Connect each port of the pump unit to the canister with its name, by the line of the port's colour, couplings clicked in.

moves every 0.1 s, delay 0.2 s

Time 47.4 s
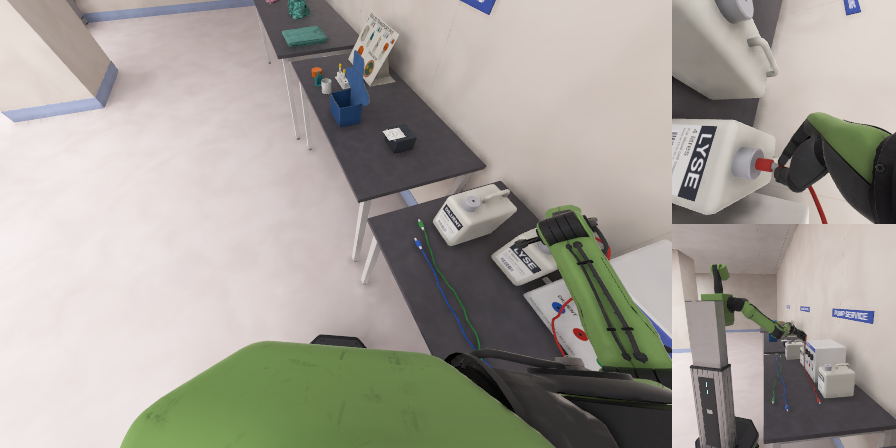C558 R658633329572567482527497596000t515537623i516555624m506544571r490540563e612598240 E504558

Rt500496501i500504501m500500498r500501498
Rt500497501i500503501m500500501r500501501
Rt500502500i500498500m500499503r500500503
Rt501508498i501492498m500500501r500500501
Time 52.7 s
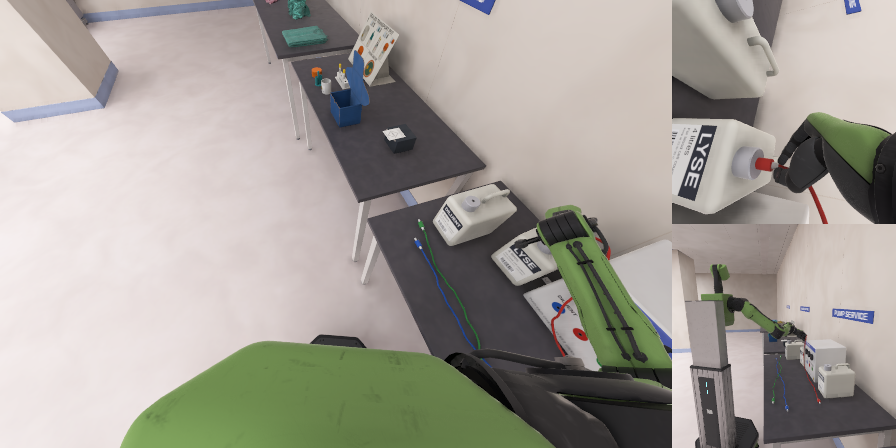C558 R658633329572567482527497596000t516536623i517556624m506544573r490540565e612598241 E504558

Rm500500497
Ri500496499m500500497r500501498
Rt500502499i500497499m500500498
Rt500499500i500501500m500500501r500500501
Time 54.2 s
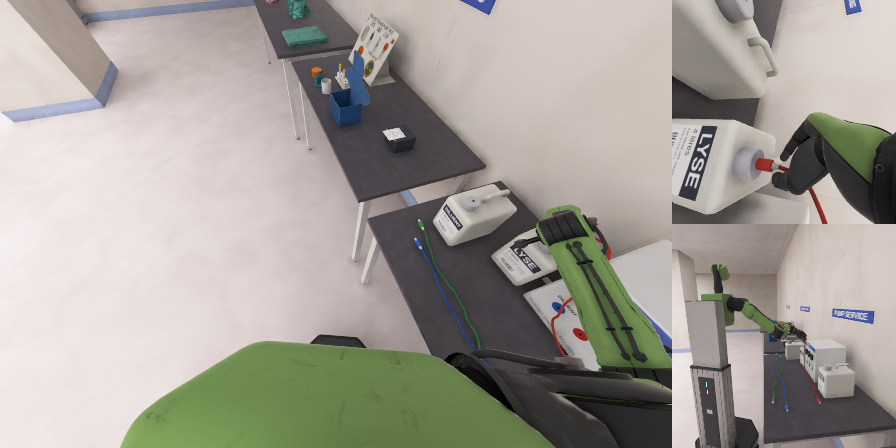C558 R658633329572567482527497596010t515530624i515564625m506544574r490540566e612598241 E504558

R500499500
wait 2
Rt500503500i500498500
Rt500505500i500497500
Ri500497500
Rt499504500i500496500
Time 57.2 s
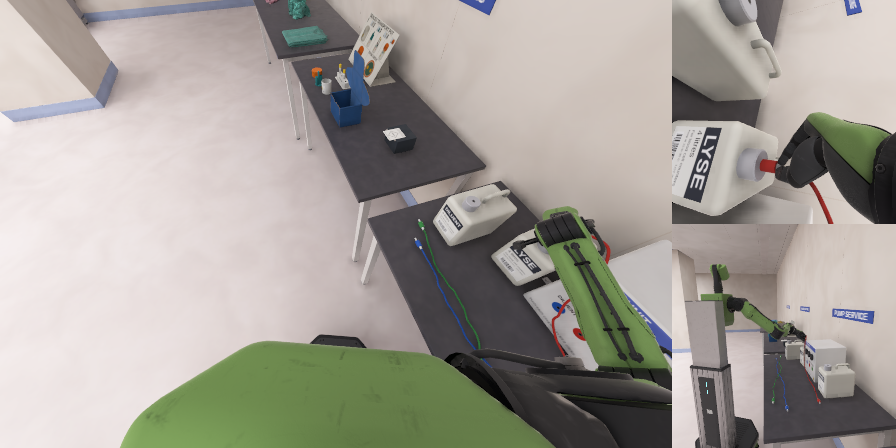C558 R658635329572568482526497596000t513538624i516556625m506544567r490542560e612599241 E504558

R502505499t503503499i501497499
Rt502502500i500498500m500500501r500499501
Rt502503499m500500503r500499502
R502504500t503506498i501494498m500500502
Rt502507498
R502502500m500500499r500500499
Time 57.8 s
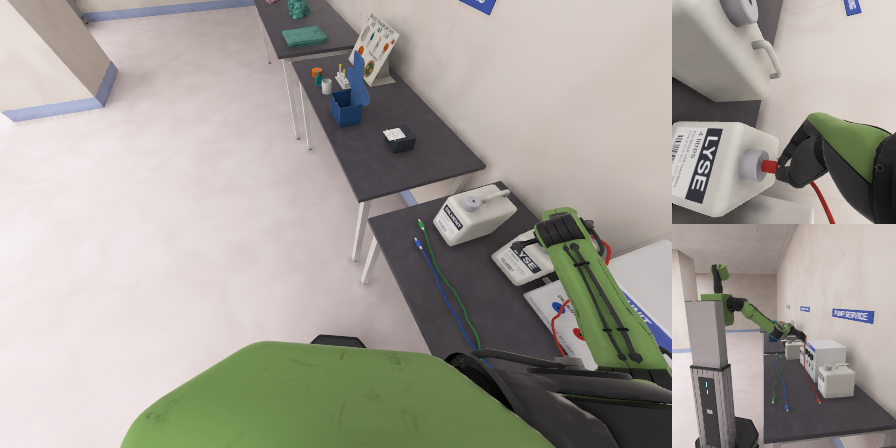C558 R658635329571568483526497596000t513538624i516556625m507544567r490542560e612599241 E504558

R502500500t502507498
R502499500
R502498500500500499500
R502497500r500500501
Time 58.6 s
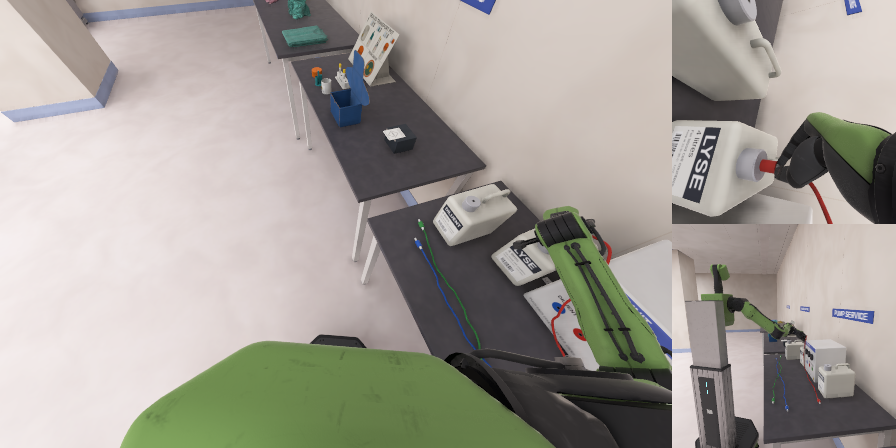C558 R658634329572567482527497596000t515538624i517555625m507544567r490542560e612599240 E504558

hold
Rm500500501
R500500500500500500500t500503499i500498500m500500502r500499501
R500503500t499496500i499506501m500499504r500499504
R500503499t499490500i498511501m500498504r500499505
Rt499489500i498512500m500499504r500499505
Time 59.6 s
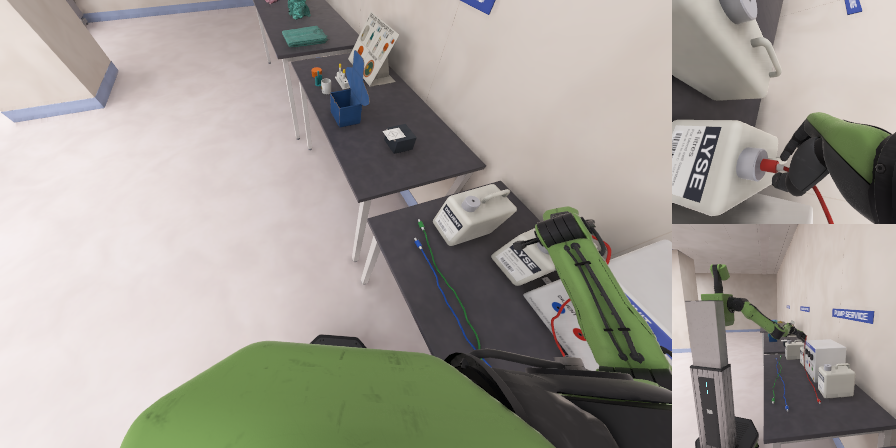C558 R658635329571568482526497596013t515527624i515567625m507543573r490540566e612599240 E504558

R485484504
R481481505
R476478507501502501500
R472475510501503504500
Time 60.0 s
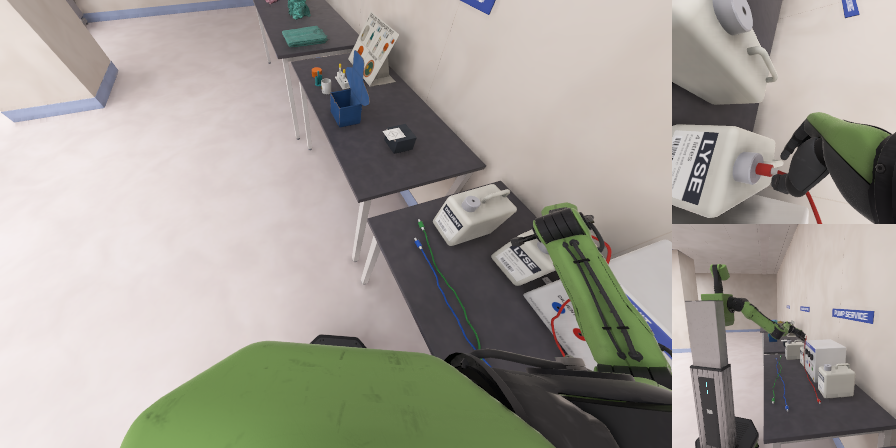C558 R653630330572567482526497596014t515527624i515567625m506543574r490540566e611599242 E504558

R469472513502506506500
R470470514503508509500
R479470510502510508500
R489470504500510507500
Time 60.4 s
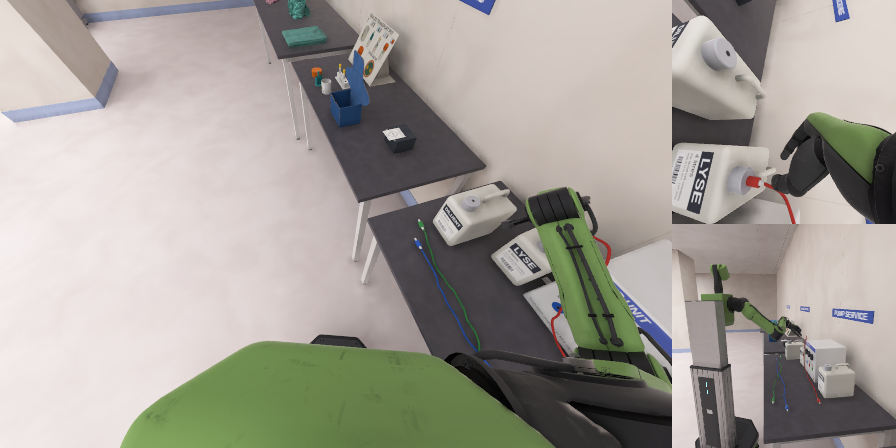C558 R640619335566573480533496594014t515527624i515567625m506544574r490540566e606603253 E504558

R496473500499510506500
R498478498499508505500
R499487498499505503500
hold
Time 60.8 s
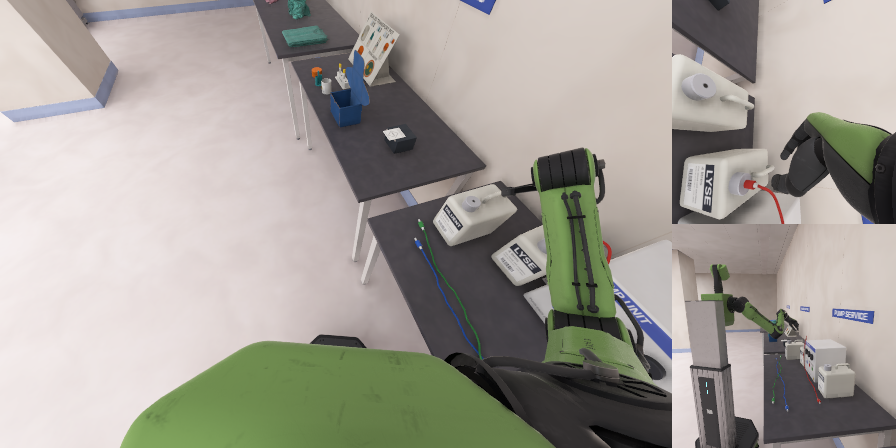C558 R635607336554579472546500589014t515527624i515567625m506544574r490540566e604601265 E504558

hold
hold
hold
hold
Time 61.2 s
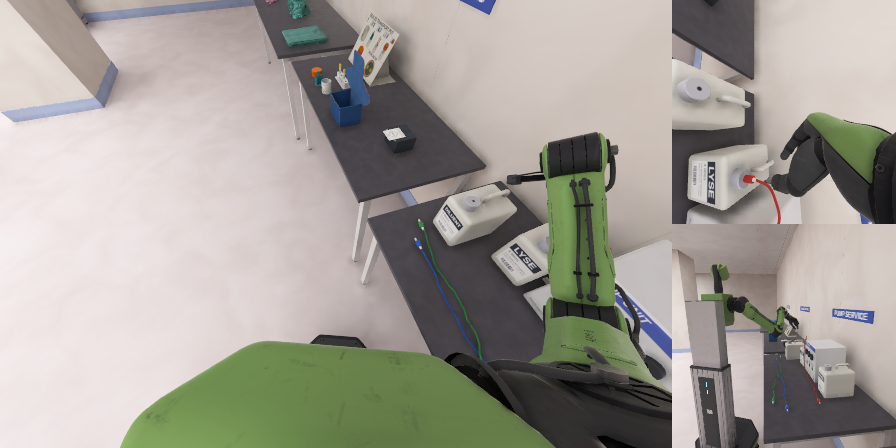C558 R635605336552580469549502587014t515527624i515567625m506544574r490540566e604601266 E504558

R500499500 B500500496
B500500487
B500500476
R501500499 B500500465
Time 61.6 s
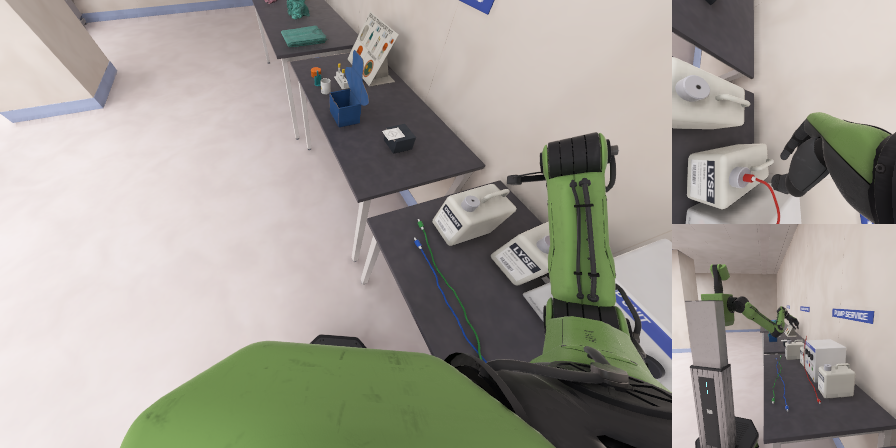C558 R635605335552580469549502587014t515527624i515567625m506544574r490540566e604601265 E504558

B500500456
B500500448
R500500499 B500500442
B500500435
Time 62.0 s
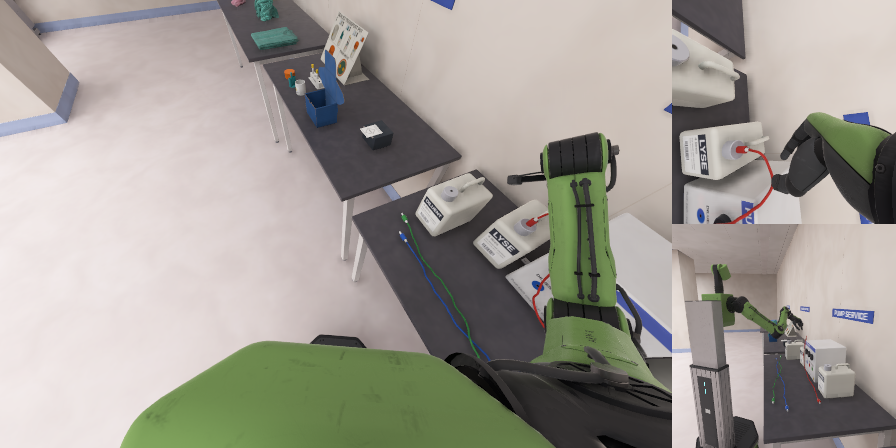C558 R635605335552580469549502587014t515527624i515567625m506544574r490540566e604601266 E504558

B500500429
R500500499500500500500 B500500424
B500500422
R500499499 B500500420
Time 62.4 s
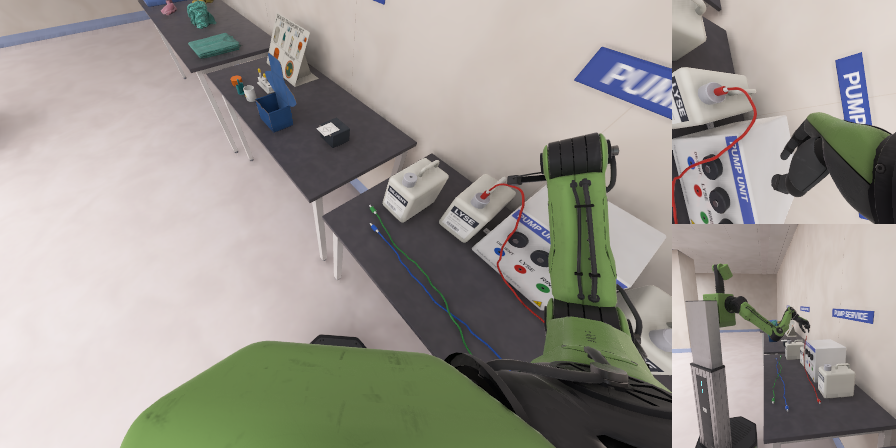C558 R635605335552580469549502587014t515527624i515567625m506544574r490540566e604601265 E504558

B500500420
B500500421
B500500423
B500500427
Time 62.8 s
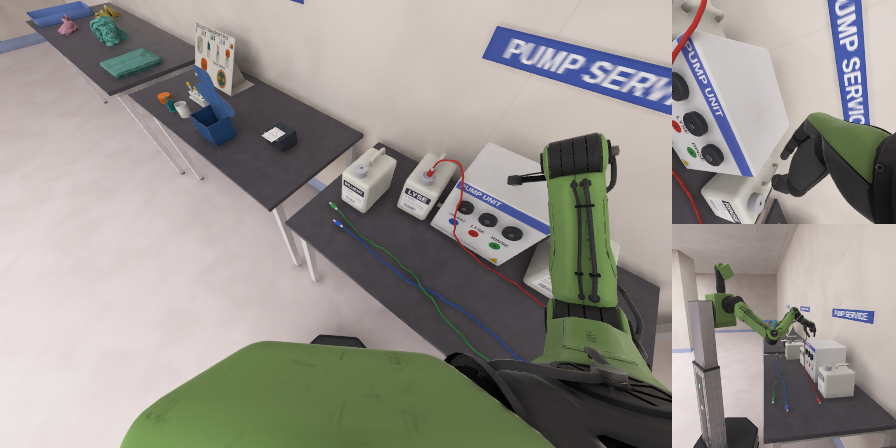C558 R635605335552580469549502587014t515527624i515567625m506544574r490540566e604601265 E504558

B500500432
B500500439
B500500446
R499500501 B500500454
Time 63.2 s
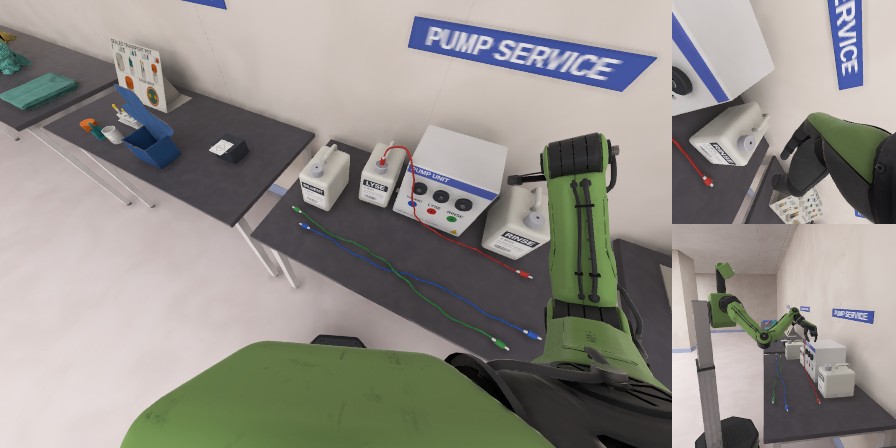C558 R635605335552580469549502587014t515527624i515567625m506544574r490540566e604601266 E504558

B500500462
B500500472
B500500483
R499500501 B500500493
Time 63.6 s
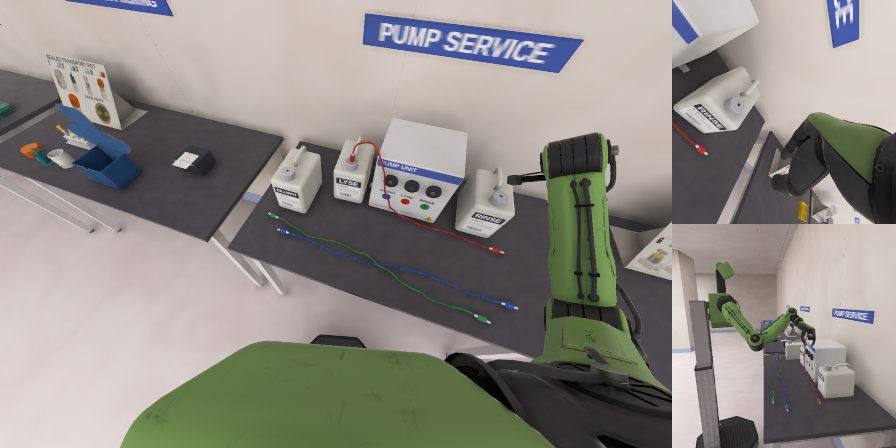C558 R635605335552580469549502587014t515527624i515567625m506544574r490540566e604601266 E504558

hold
hold
hold
hold
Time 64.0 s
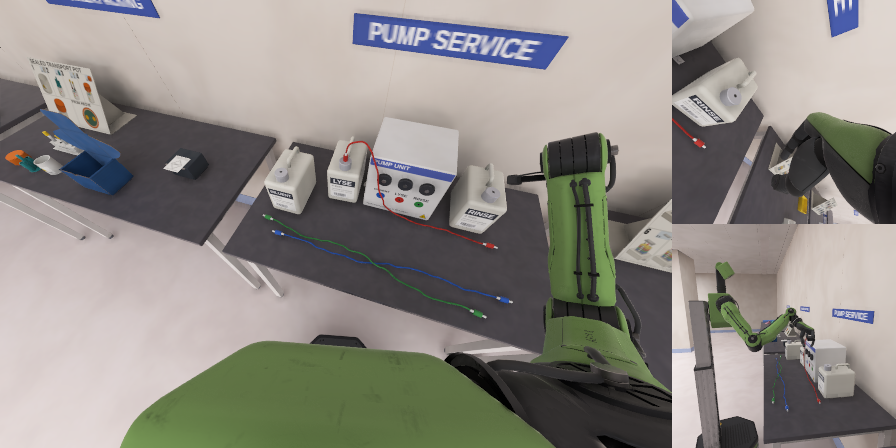C558 R635605336552580469549502587014t515527624i515567625m506544574r490540566e604601266 E504558

R500501500500500500500
R500504500e500504500
R499509500e500509500
R499514500e500514500
R500518500e500518500
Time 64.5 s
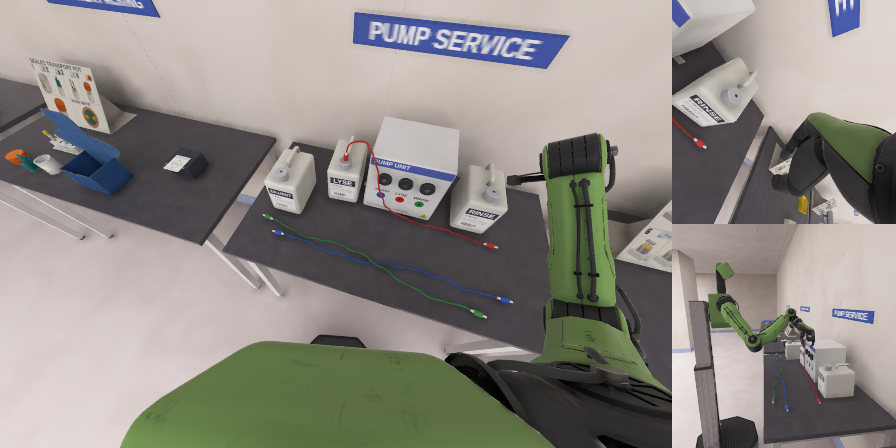C558 R635605336552580469549502587014t515527624i515567625m506544574r490540566e604601266 E504558

R500522500e500521499
R500525500e500522498
R500523500e500522499
R500522500e500521500
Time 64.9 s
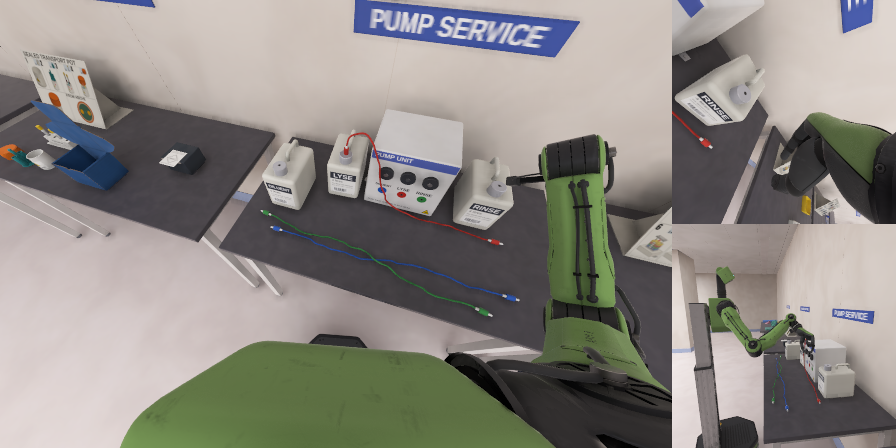C558 R635606336552580469549502587014t515527624i515567625m506544574r490540566e604601265 E504558

R500521500e500521500
R500521500e500521500
R499521500e500521500
R499519500e500520500
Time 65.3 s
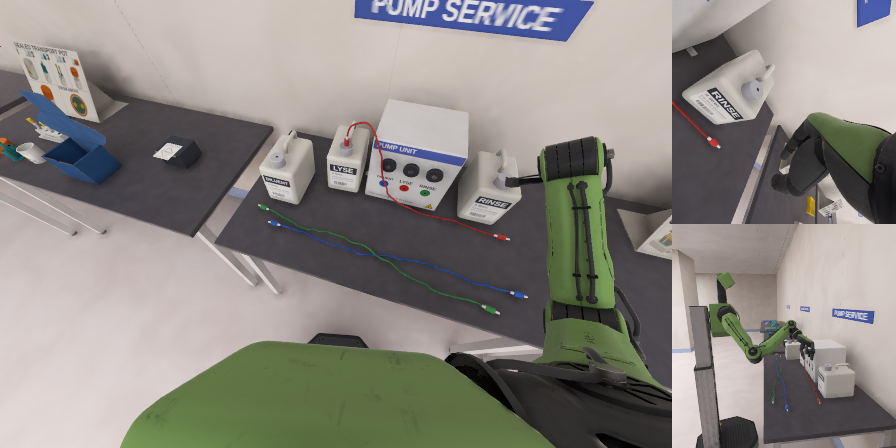C558 R635607335552580469549502587014t515527624i515567625m506544574r490540566e604601265 E504558

R500520500e500520500
R500520500e500520500
R500521500e500521500
R500521500e500521500
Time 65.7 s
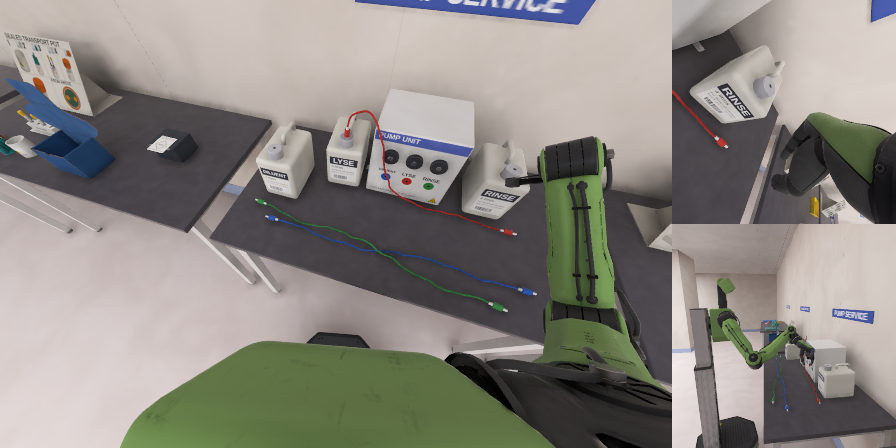C558 R635607335552580469549502587014t515527624i515567625m506544574r490540566e604601265 E504558

R499520500e500521501
R499521500e500521500
R499521501e500521500
R500520501e500521501
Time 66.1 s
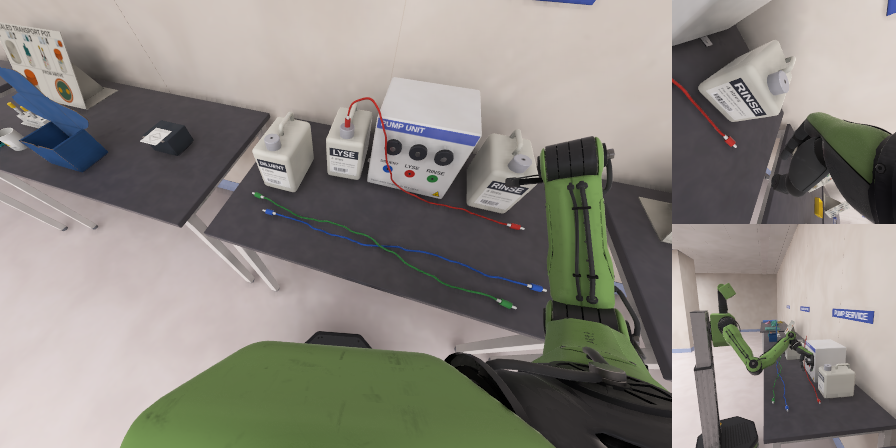C558 R635607335552580470549502587014t515527624i515567625m506544574r490540566e604601265 E504558

R500520500e500521501
R500521500e500521500
R499521500e500521500
R499521500e500521500
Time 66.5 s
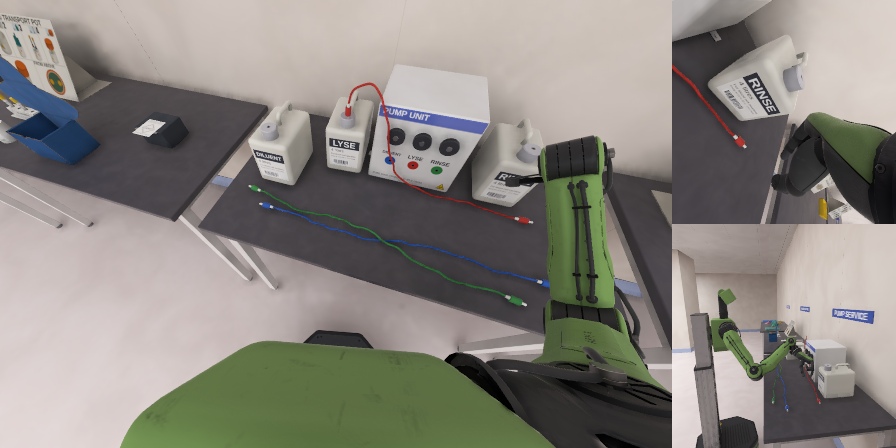C558 R635607336552580469549502587014t515527624i515567625m506544574r490540566e604601265 E504558

R500520500e500520500
R500516500e500519502
R500511500e501515503
R499505500e500508502
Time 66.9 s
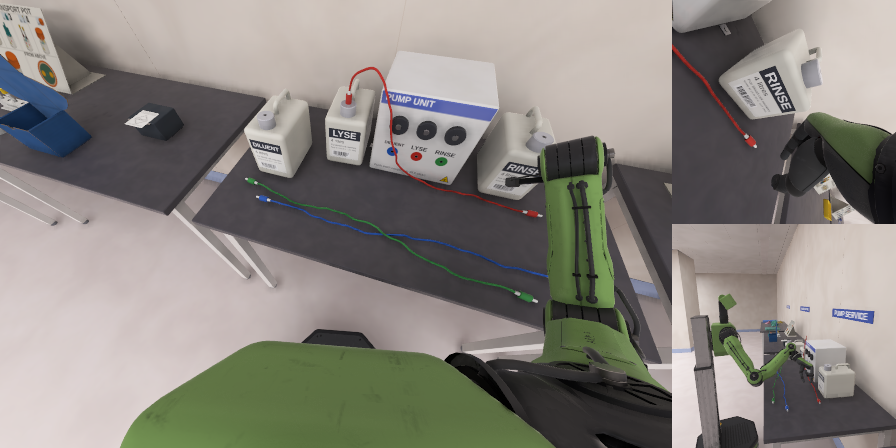C558 R635606336552580469549502587014t515527624i515567625m506544574r490540566e604601265 E504558

R500501500
hold
hold
hold
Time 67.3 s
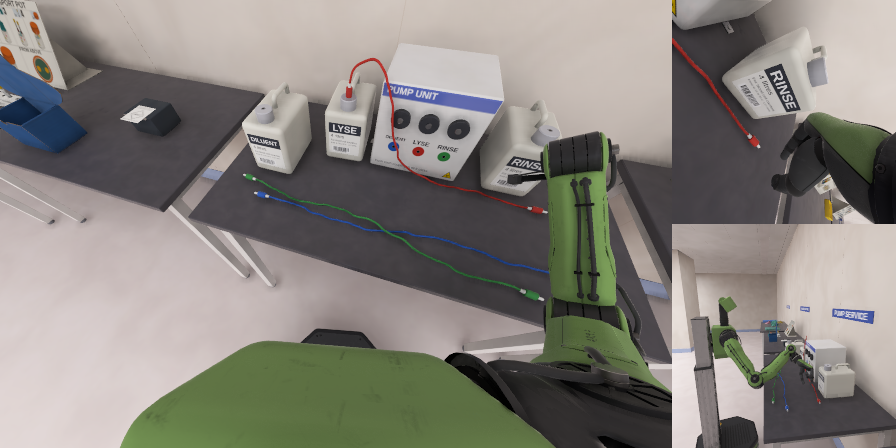C558 R635605336552580469549502587014t515527624i515567625m506544574r490540566e604601266 E504558

R507509503500497498500
R514517506500493495500
R519524507500491494500
R521528507499490494500
R518529509500491495500
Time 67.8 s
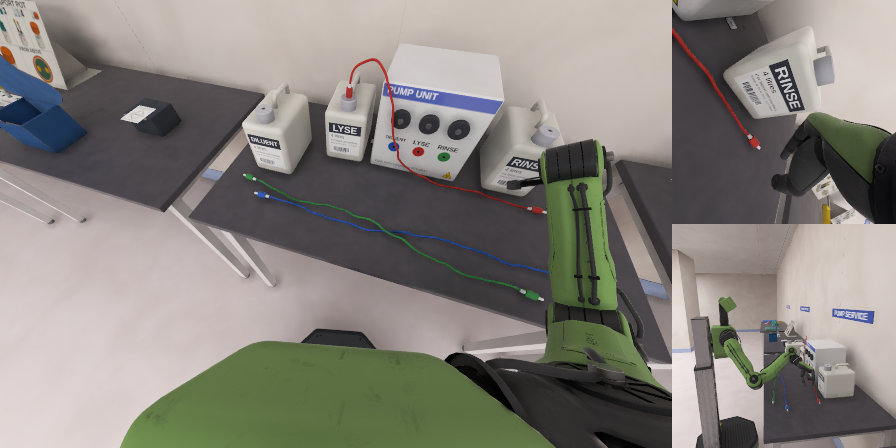C558 R640610337557577473543500590014t515527624i515567625m506544574r490540566e605602261 E504558

R515526512501492498500
R510521513501494499500
R507515511501496500500
R504508506
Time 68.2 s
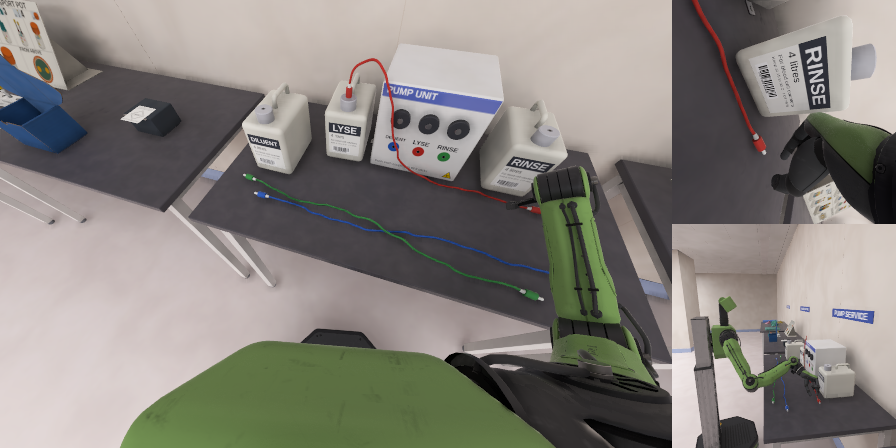C558 R648621342565574480532498595014t515527624i515567625m506544574r490540566e605604258 E504558

hold
hold
hold
R496503506500499501500
R493507512500498503500
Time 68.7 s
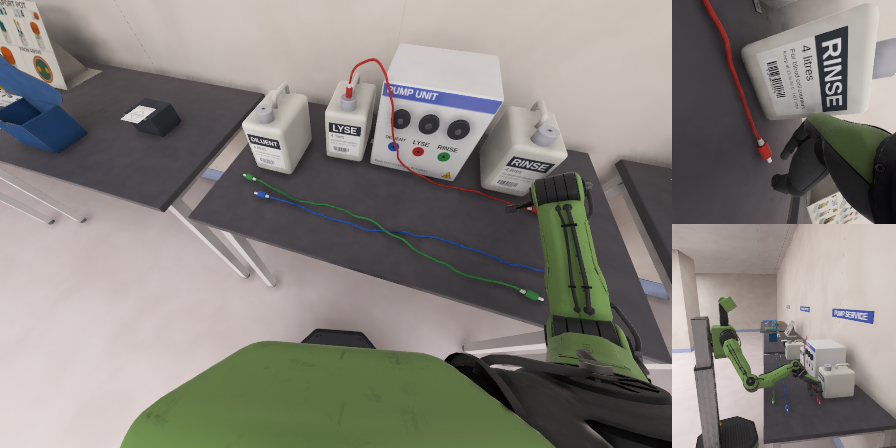C558 R649624344565574482530497595014t515527624i515567625m506544574r490540566e604604259 E504558

R492510514500497503500
R492510513500497503500
R495511507
R499512502500499501500
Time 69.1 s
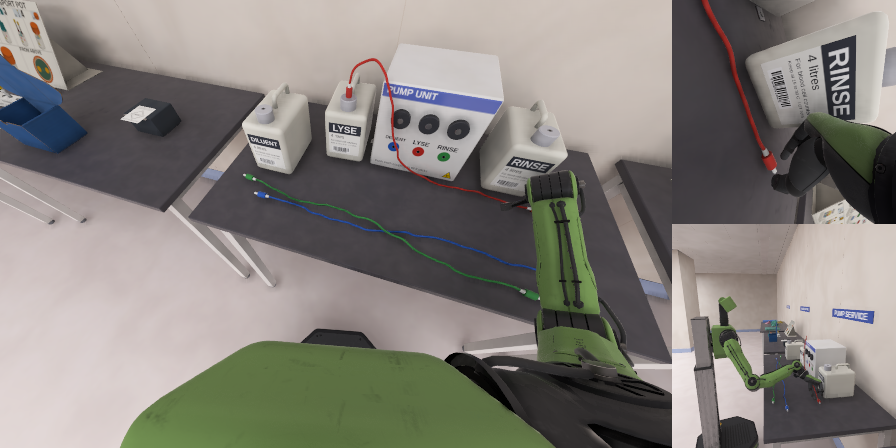C558 R646627349563576484527498596014t515527624i515567625m506544574r490540566e600606263 E504558

R500511500
R500509500
R500505500
R499503500500500500500
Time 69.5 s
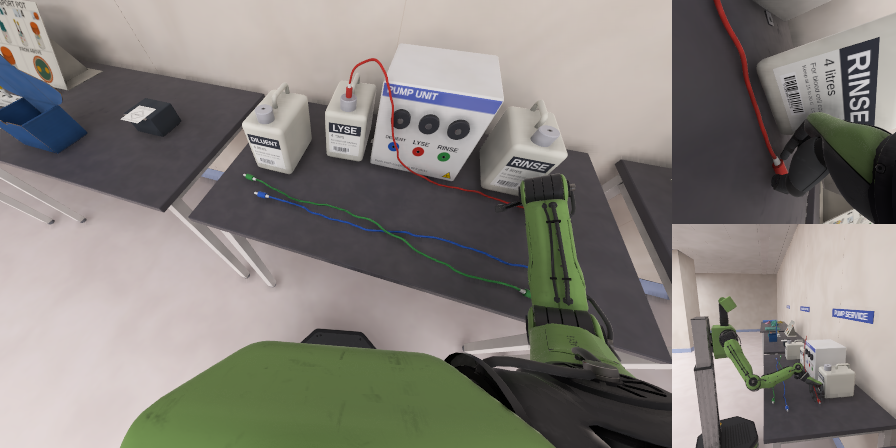C558 R646632350562577485525499597014t515527624i515567625m506544574r490540566e599607263 E504558

hold
Rt502500500
Rt502504500i500496500
Rt501505500i500495500
hold
Rt501505500i501494500
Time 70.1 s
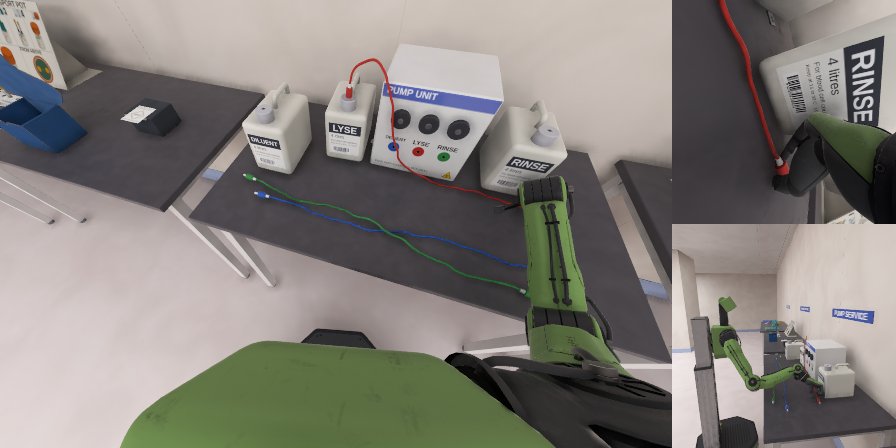C558 R646632351562577485525498597012t514528624i515566626m506544574r490540566e599607263 E504558

Rt501504500i501493500
Rt501501500i501496499
R501503499t502515496i503482494m500500499r500500498
Rt503525490i505472488m500500497r500500497
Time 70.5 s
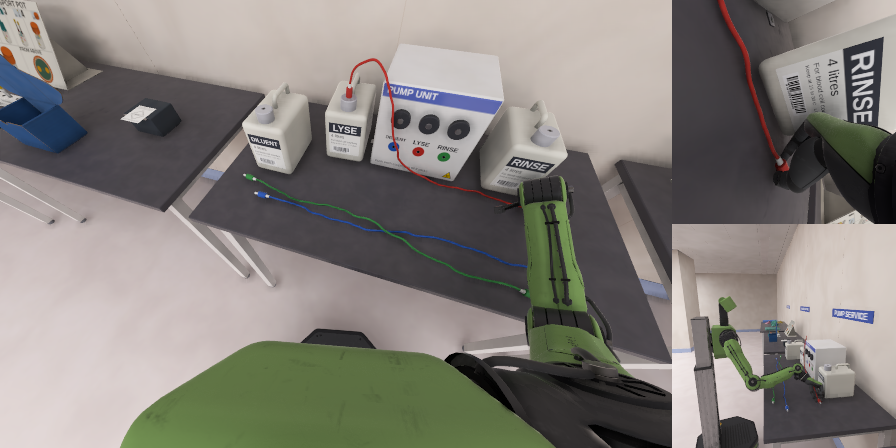C558 R646632351562577486525498597006t514533624i515564627m506544574r490540566e599607263 E504558

Rt504530487i505470486r500500497
Rm500500497r500500497
Rt504527488m500500497r500500497
Rt505526489i504472487m500500497r500500497
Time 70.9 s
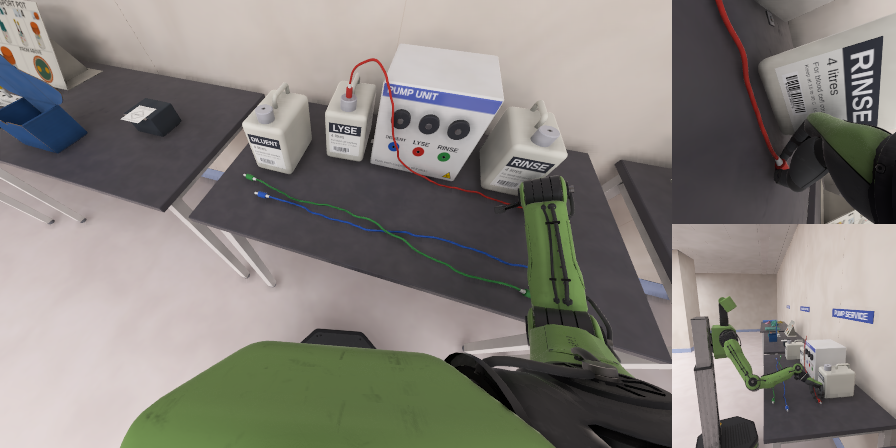C558 R646632351562577486525498597003t514535624i517561626m506544571r490540563e600607263 E504558

Rt506524490i503473488m500500497r500500497
R499503500t506522491i503476490m500500497r500501497
R500497500t505521492i504478491m500500497
R499491500499501500500t504519493i503479492m500500497r500501498
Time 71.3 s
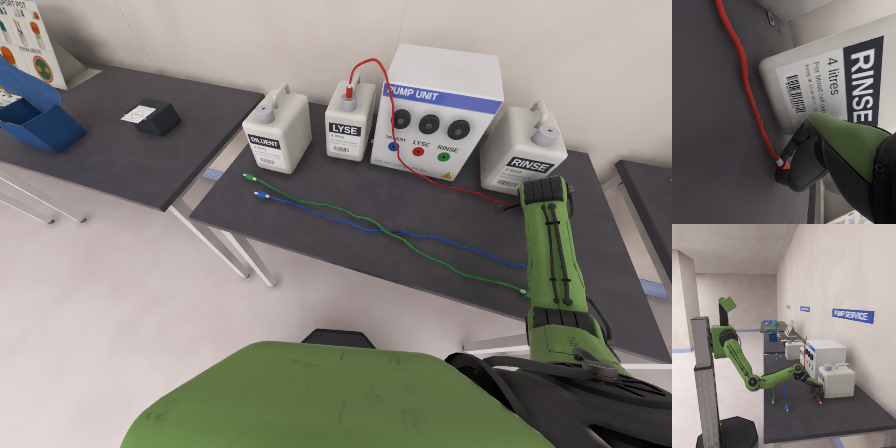C558 R646632351562577486525498597003t514535624i515561626m506544568r490540559e599607263 E504558

R499483501500501499500t504515495i501483494m500500497r500501498
R499476500500501498500t503509497i501489497m500501498
R499470500499501498500t502508498i501491498m500501498r500501499
R496468500498501498500i501491497r500501500
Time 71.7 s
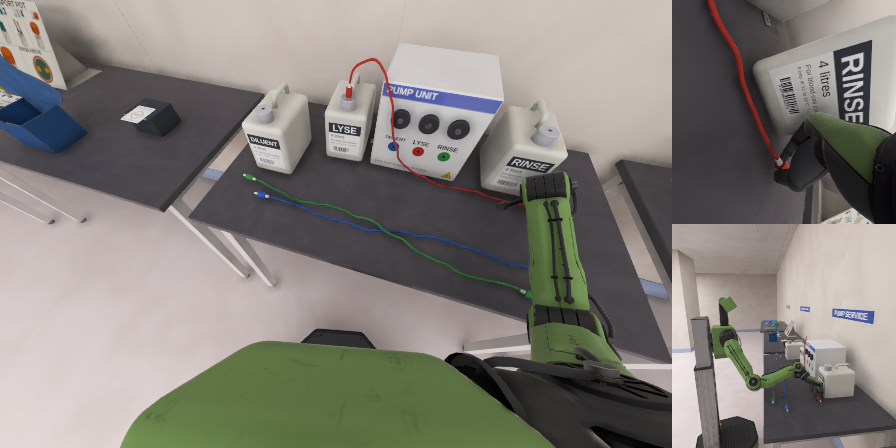C558 R645627350562577485526498597004t515534624i516561626m506544564r490542556e600605264 E504558

R485469497496499498500i501490497
R472471494493495498500i501491497
R461475492491492499500t501511496i501490497
R454478491489490500500t501514495i502488496
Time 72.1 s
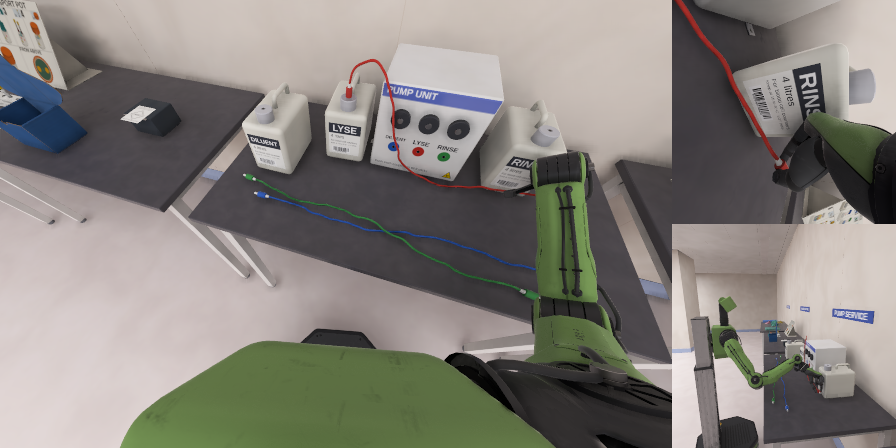C558 R641614349565574482525502597005t516533625i515561626m506545562r490543556e600604268 E504558

R451480491489488500500t501516495i502486495
R452480492490486500500t502520493i503481493
R453481492494484499500t503525490i505476490
R455482494498483498500t503527488i505473488
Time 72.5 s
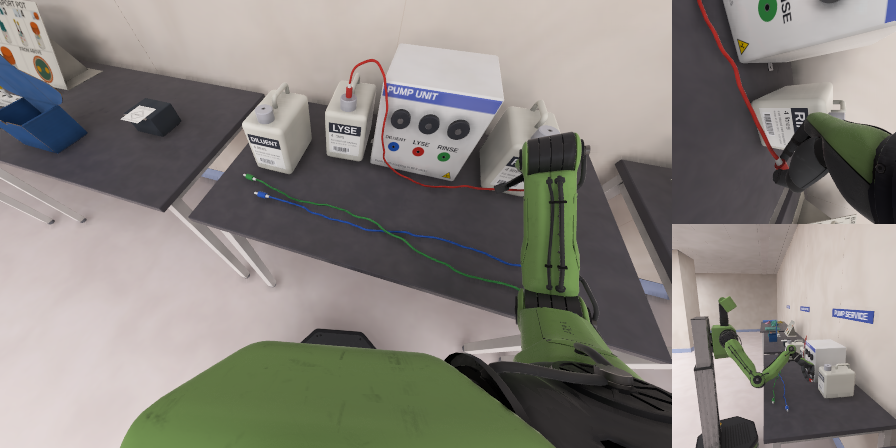C558 R622604346569571483508516598004t515534624i515561626m506545562r490543556e593607273 E504558

R457484495501483497500t503527489
R459485497503483496500t503526489
R459486499504483497500t503525490i505474489
R458487501503482498500t503524490i504475489
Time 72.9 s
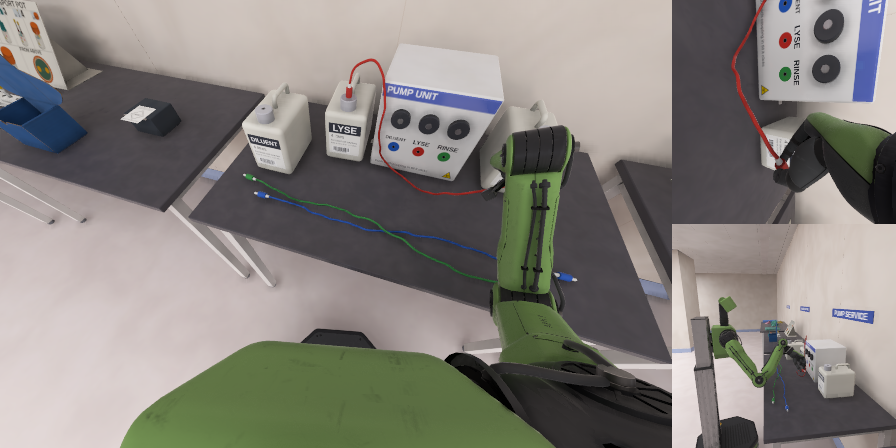C558 R603596344574567500484518597004t515534624i516561626m506545562r490543556e585612276 E504558

R457489504503482498500t503520493i504479492
R457491507503482499500t502516494i503483494
R456494511501482500500t502514495i503485495
R455496514499482500500t501509497i501490497
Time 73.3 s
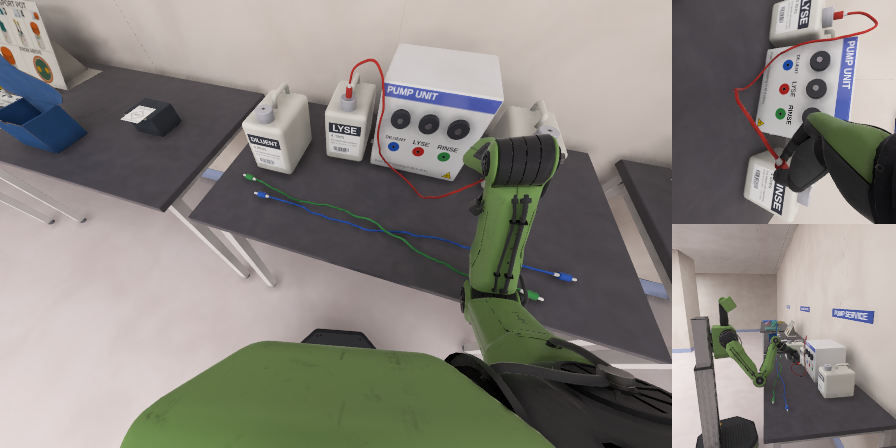C558 R585591345573564524459514590004t515534624i516561626m506545562r490543556e571616280 E504558

R455500518497482501500t501510497
R457505521495482501500t501512497i501488497
R462510524493483499500t502513496i502487496
R468513526491485498500t502515495i502485495
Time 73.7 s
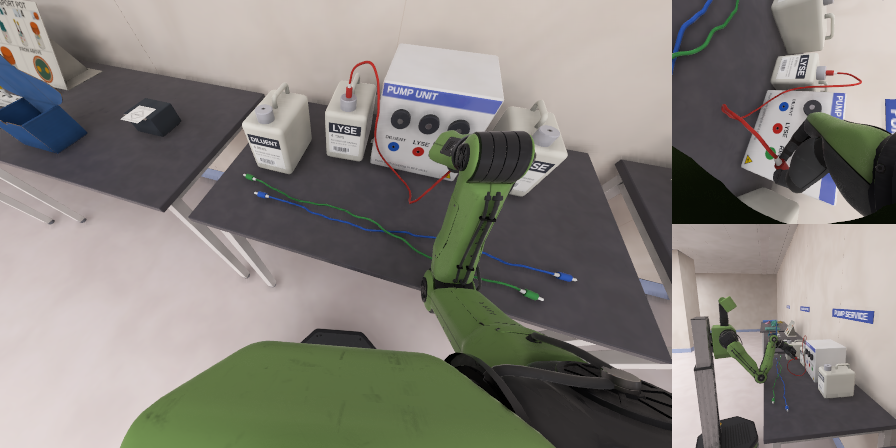C558 R565590352564565541436516575005t515533624i516561626m506545562r490543556e552616287 E504558

R477516527489487497500t502513496i502486495
R484518526489488496500t502514495i502485495
R490519523490490496500t503516495i503484495
R494517520491492496500t503518494i503482494
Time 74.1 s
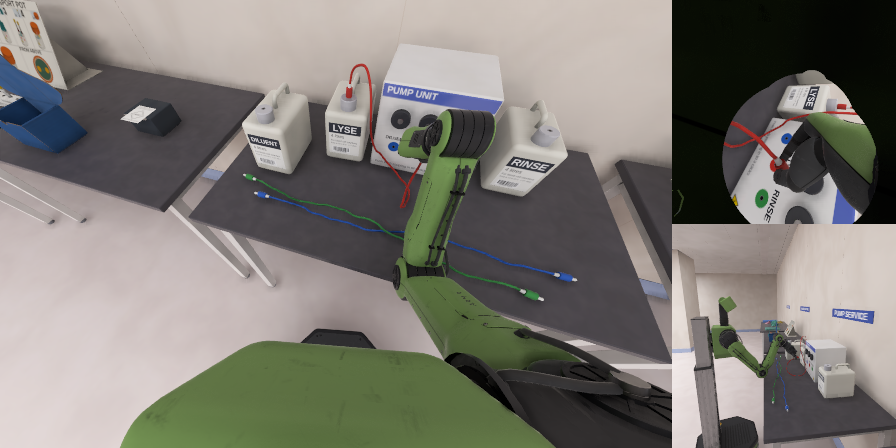C558 R553596364557569544422528556004t515534624i515561626m506545562r490543556e542612293 E504558

R497515517492493496500t503520493i503480493
R498513515493493496500t503521492i503479491
R499512512495494497500t503520493i503480492
R499510510497496497500t503519494i504481493
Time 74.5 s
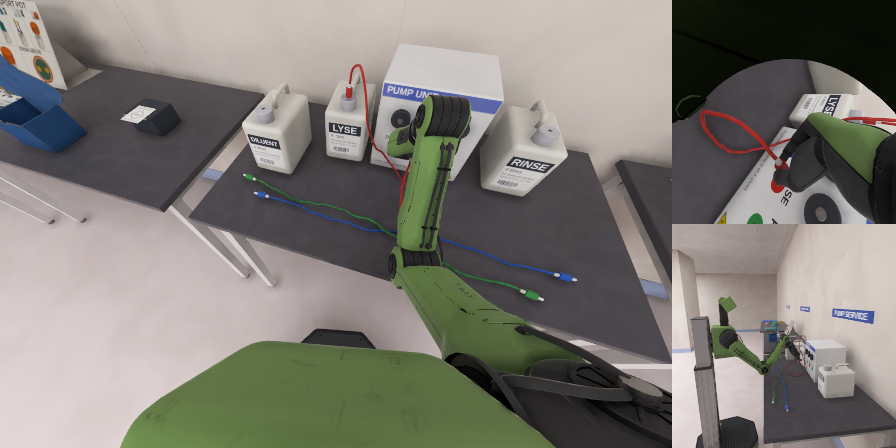C558 R551603372557571542419540542004t515534624i515561626m506545562r490543556e541609297 E504558

R500506505498497498500t503521492
R500502502t502515495i502486495
R500500500t502509497i499491497
hold
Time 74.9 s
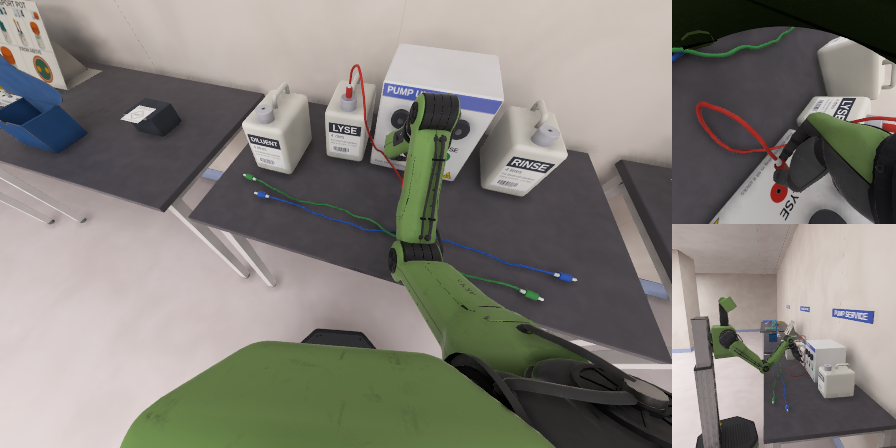C558 R551607376557571542418545535004t514534624i518561626m506545562r490543556e541608298 E504558

Ri501491497
Rt502511497
Ri502489497
R501501500t503513496i502488496
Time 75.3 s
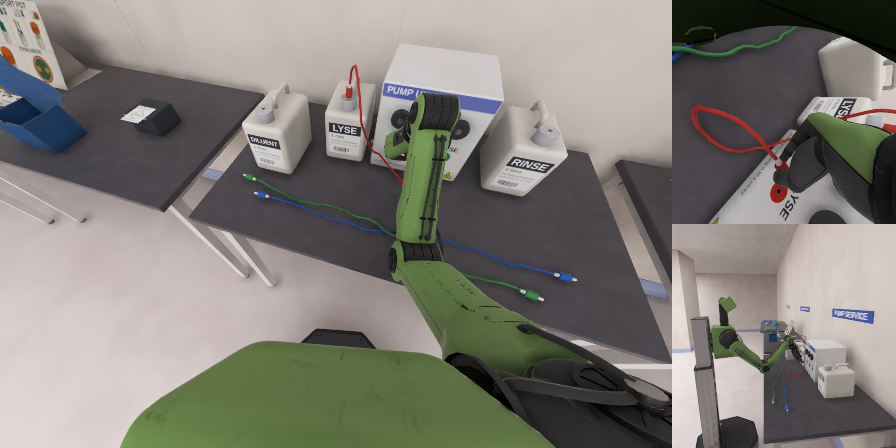C558 R551607376557571542418545535005t515533624i515561626m506545562r490543556e541608298 E504558

R507505500498499498500t503514496i502487496
R513509500496498496500
R515510501495497495500
R513508503496497495500
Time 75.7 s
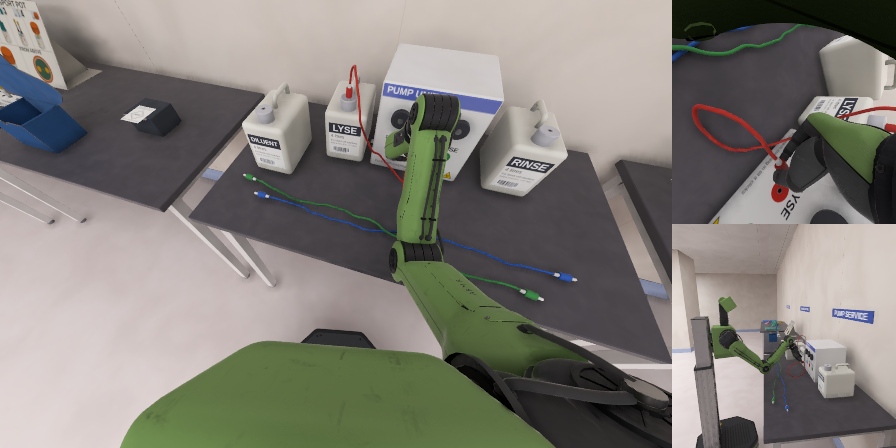C558 R553608376558570541419548533005t515534624i516561626m506545562r490543556e543608298 E504558

R510505505497498497500t502513496
R506502507499499498500
R503501505t501512496i501489496
hold
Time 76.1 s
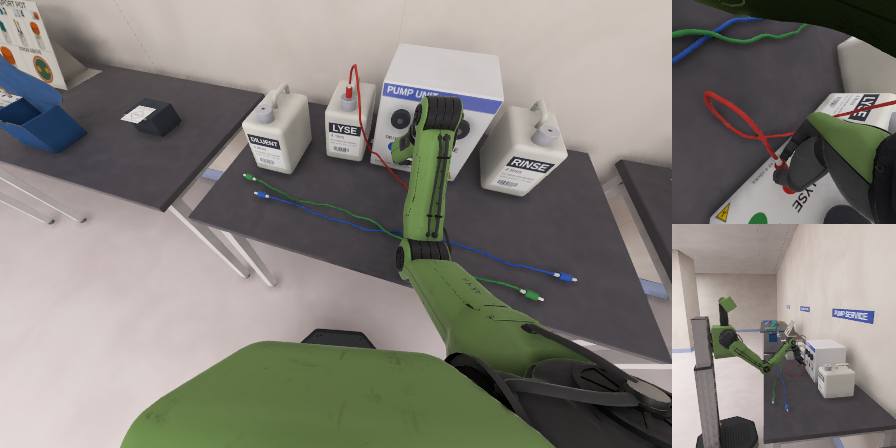C558 R558611377561569539421554528004t515534624i516561626m506545562r490543556e546606299 E504558

hold
Rt502513496i502488497
Rt502515495i502485496
hold
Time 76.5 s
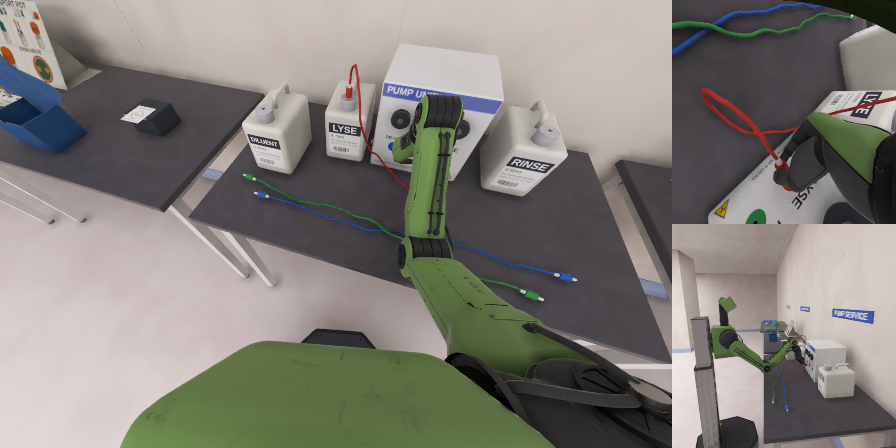C558 R559612378561568540421555528005t515534624i515561625m506545562r490543556e546606299 E504558

R500501501t502514495i502486495
R500502504t502513496i502487496
R500501505t502511496i502489496
R500500504i502489497
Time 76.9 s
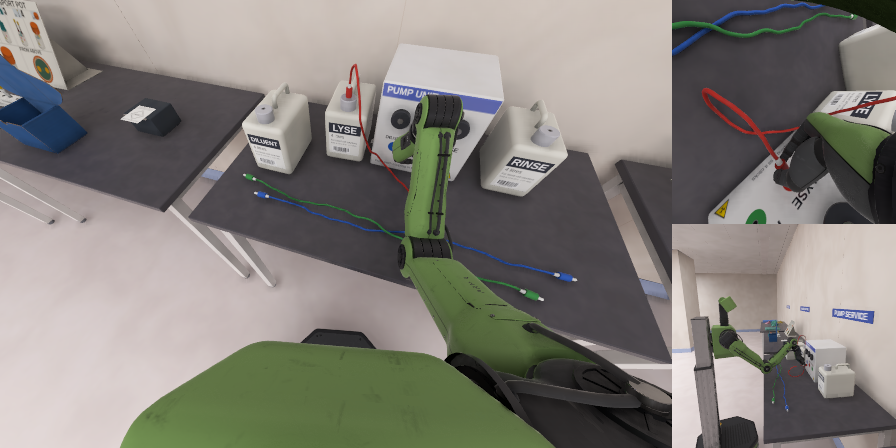C558 R559612379561569540421555528004t515534624i515561626m506545562r490543556e546606299 E504558

R501500502t502511497
R501500502t502513496i501488496
R501500503t502514496i501487496
Rt502513496i502487496
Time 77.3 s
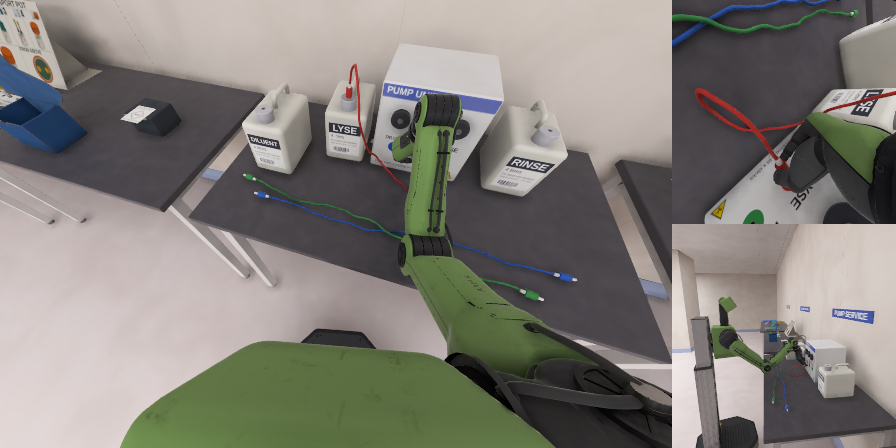C558 R559612380561568540421555528005t515534624i516561626m506545562r490543556e546605300 E504558

R501500502
R501499503500500500500i502488496
hold
Rt502514496i502486496
